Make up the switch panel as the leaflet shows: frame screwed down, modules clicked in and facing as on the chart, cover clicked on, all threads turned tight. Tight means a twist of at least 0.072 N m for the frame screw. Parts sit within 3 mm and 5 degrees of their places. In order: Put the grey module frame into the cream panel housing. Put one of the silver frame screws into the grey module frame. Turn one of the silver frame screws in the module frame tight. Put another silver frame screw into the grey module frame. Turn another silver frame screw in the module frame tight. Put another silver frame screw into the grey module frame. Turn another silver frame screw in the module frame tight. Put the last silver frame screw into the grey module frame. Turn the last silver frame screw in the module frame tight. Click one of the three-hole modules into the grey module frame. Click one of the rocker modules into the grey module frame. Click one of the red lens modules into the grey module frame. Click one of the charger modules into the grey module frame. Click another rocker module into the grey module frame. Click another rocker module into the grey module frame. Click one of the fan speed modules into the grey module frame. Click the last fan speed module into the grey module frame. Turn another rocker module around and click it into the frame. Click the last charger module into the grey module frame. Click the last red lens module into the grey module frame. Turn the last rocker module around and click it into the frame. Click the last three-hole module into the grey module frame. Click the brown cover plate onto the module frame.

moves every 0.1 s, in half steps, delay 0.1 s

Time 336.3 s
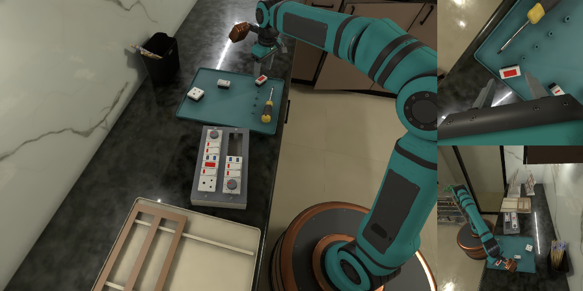C555 R538659444500600500428500431062

R501542499
R501534499
hold
hold
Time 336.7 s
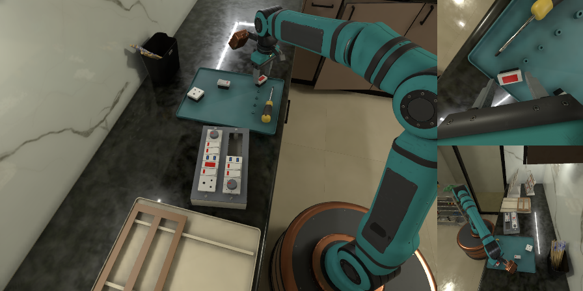C555 R538666444500600500428500431062

R503500497
R503498497500500500460
R503498497500500500460
R501498499500500500460
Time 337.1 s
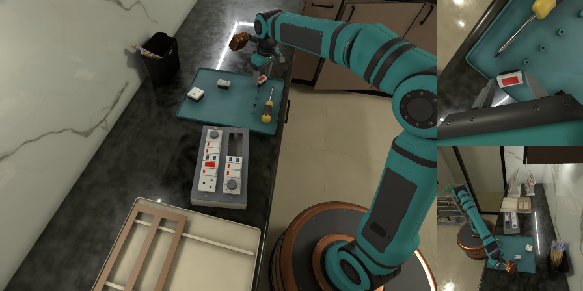C555 R538667444500600500428500431049

R501498499500500500490
R501498499500500500490
R501498499500500500490
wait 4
R501470499
R501440496
R497404483500504500500
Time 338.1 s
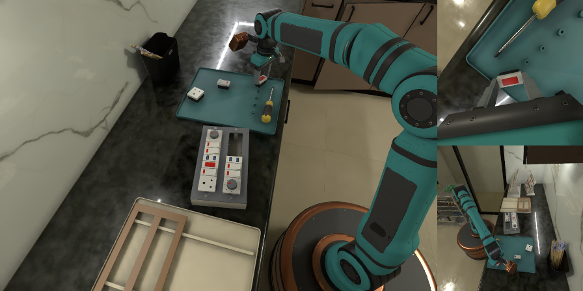C555 R538665444500600500428500431049

R489388462500508500500
R477400426500518500500
R465424391500526500500
R458458364500536500500
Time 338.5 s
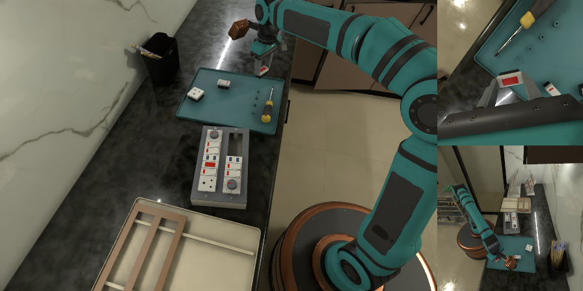C555 R535649438500600500424500435049

R452478350500542500500
R453492346499546502500
R452496345499546502500
R451498345499548502500
